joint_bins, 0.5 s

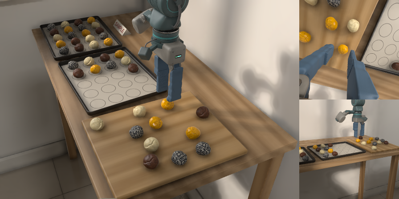R joints -4 64 76 0 41 0, 685 49 67, -1 0 -100, -7 100 0, 43. Torso joints 267. Camera 353 -584 555, 34 73 -59, 91 -42 0

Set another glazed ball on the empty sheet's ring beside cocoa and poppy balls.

128 139 121 128 124 128 122 128
